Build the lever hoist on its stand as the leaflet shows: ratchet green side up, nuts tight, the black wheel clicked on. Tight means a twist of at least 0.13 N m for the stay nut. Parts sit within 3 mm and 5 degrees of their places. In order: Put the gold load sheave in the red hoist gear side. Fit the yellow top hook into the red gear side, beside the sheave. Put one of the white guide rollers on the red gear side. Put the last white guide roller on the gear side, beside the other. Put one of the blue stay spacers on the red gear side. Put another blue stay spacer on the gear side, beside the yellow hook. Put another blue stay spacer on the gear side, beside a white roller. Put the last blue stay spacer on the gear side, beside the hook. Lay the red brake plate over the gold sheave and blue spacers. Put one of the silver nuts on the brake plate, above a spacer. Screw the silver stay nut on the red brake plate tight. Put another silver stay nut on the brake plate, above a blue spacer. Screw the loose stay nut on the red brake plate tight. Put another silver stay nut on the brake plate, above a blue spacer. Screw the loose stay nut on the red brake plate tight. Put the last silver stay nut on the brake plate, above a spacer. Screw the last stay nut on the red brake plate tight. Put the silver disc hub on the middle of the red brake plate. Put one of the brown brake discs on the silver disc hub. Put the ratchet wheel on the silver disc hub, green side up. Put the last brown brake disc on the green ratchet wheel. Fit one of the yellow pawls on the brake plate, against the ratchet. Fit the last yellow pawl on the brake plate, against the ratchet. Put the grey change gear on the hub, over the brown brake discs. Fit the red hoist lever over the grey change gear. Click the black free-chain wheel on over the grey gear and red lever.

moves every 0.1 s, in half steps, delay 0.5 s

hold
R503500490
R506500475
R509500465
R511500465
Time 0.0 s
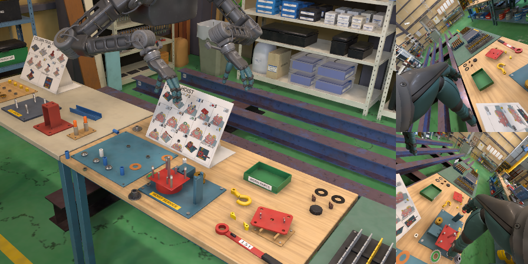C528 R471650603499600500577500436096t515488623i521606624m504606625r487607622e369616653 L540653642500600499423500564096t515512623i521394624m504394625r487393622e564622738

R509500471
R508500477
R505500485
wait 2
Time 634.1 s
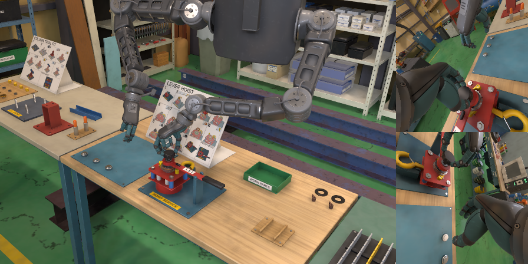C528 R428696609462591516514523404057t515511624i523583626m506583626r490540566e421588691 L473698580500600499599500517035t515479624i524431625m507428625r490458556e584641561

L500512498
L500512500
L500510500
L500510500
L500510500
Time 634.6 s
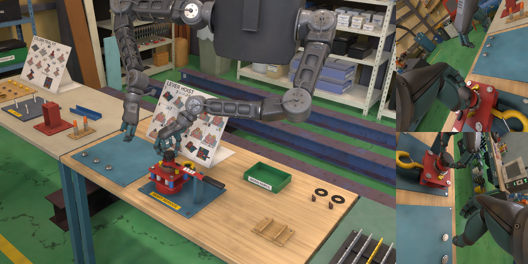C528 R428696609462591516514523404057t515511624i523583626m506583626r490540566e421588691 L472699580499600499599501517035t515479624i524431625m507428625r490458556e585642562

L500500500
hold
hold
hold
hold
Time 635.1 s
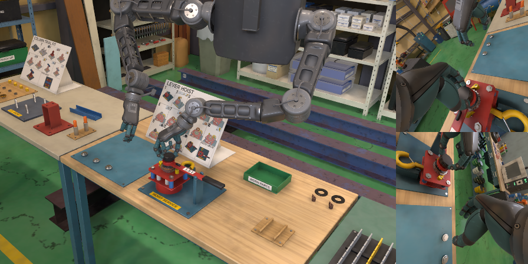C528 R428695609462591516514523404057t515511624i523583626m506583626r490540566e421588691 L472701580499600499599501517034t515479624i524431625m507428625r490458556e584642563

L500504500
L500506500
L500510500
L500512500
L502516500
L502518500
hold
Lm499513496r500499499
hold
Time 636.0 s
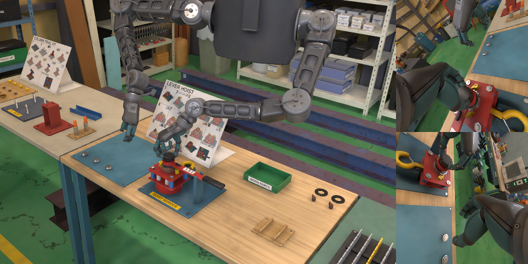C528 R428696609462591516514523404057t515511624i523583626m506583626r490540566e421588691 L472701580499600499599501517034t515480624i524431625m507429625r490458556e584642563

hold
L502510500
L502506500
L502502498
L502500498
L502496498
L502494500
L500494500
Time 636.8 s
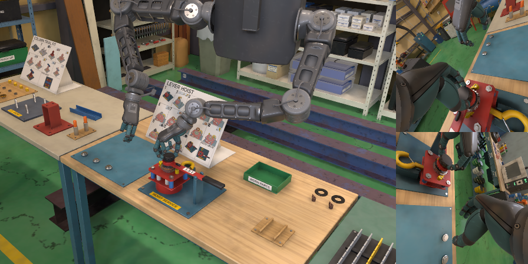C528 R428696609462591516514523404057t515511624i523583626m506583626r490540566e421588691 L472702580499600499599501517034t515480624i524432625m506429625r490457555e584643563

hold
hold
L500500500
hold
hold
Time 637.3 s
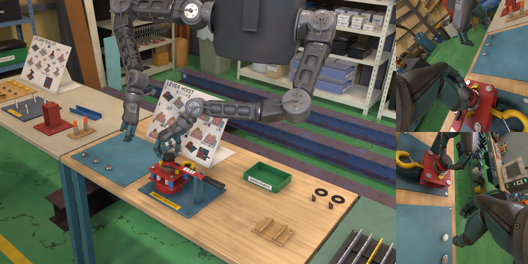C528 R428696609462591516514523404057t515511624i523583626m506583626r490540566e421588691 L472701580500600499599501517034t515479624i524431625m506428626r490457555e585643563

hold
Lt501482496i499508498m500509497
Lt500497500i500501500m500502500
Lt500502500i500498500m500498500
Lt500503500i500496500m500496500
Lt500506500i500491500m500493500r500501502
Lt500507500i500491500m500492500r500501505
Lt500504500i500494500m500496500r500501506
Lt500501500i499498500r500501505
Lt500499500m500501500r500501505
Lr500501504
Li500501500r500501503
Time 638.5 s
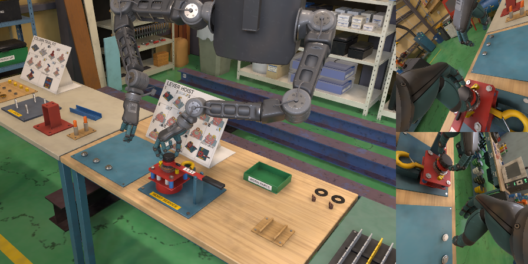C528 R428696609462591516514523404057t515511624i523583626m507583626r490540566e421588691 L472701580499600499599501517047t515485625i524423626m506422626r490457557e585643563

hold
hold
L504474498
L513452491
L540444474500502500500
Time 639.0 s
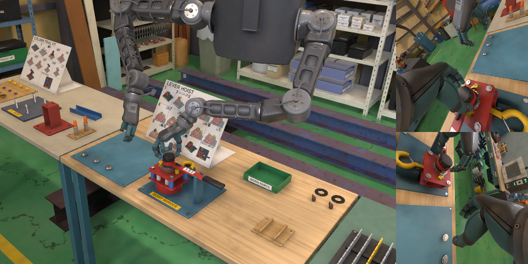C528 R428696609462591516514523404057t515511624i523583626m506583626r490540566e421588691 L472701580499600499599501517052t515487625i523420626m506420626r490459565e585643563

L568458459500504500500
L590470451502506500500
L596478449502506500500e598476456
L597484447502508498500e601470460
L599488444502508498500e601466468
L599492444502508498500e602466478
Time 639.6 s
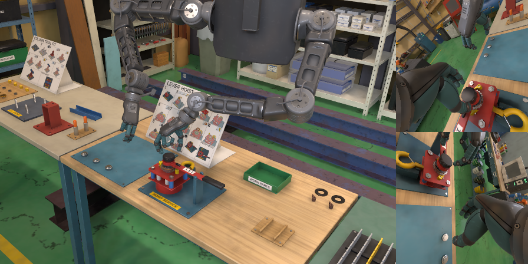C528 R428695609462591516514523404057t515511624i523583626m506583626r490540566e421588691 L475694579499600498599501516051t515487625i524420626m506420626r490460566e588641559

L597492447502506500500e601462484
L593492447502506500500
L592494451502506498500
L582496456500506498500
L571498461500504500500
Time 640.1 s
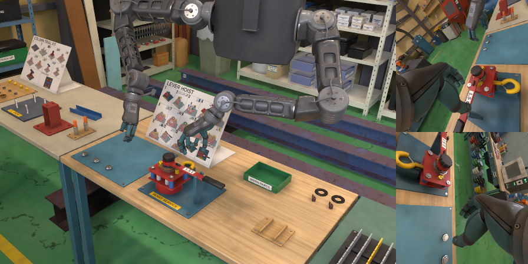C528 R428696609462591516514523404057t515511624i523583626m507583626r490540566e421588691 L499688566499600499599501511051t515487625i524420626m506420626r490460566e613635550

L557498466500504500500
L546498474
L532500481
L521502488
L512500495502500500500
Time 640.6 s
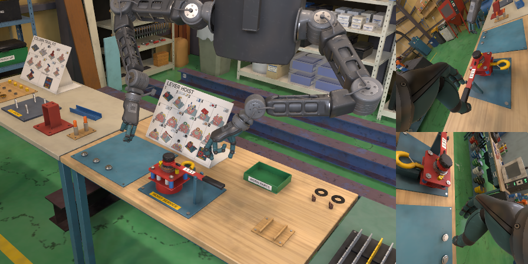C528 R428696609462591516514523404057t515511624i523583626m507583626r490540566e421588691 L523686554500600500600500505051t515487625i524420626m506420626r490460566e636626548

hold
hold
hold
hold
hold
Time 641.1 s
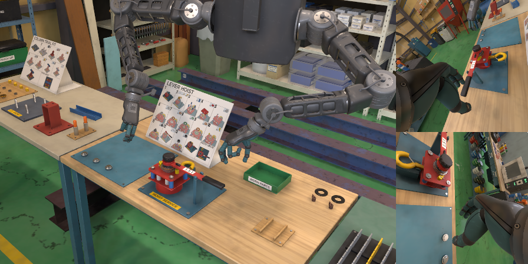C528 R428696609462591516514523404057t515511624i523583626m506583626r490540566e421588691 L533686547500600499600501503051t515487625i524420626m506420626r490460566e646621550

hold
hold
hold
hold
hold
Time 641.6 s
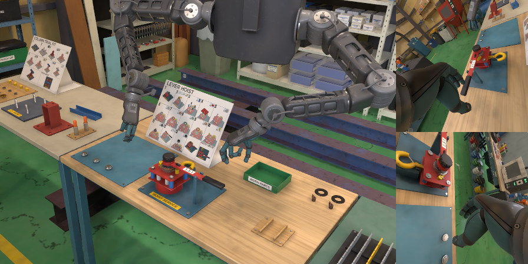C528 R428696609462591516514523404057t515511624i523583626m506583626r490540566e421588691 L534686547499600500600501503051t515487625i524420626m506420626r490460566e647620550

hold
hold
hold
hold
hold
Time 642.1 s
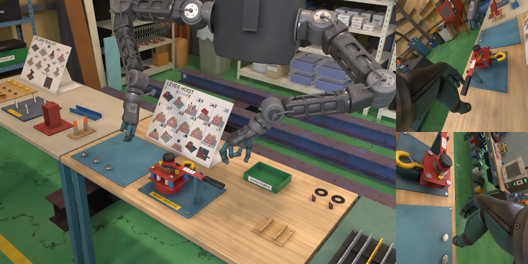C528 R428696609462591516514523404057t515511624i523583626m506583626r490540566e421588691 L534686547500600500600500503051t515487625i524420626m506420626r490460566e647620550

done
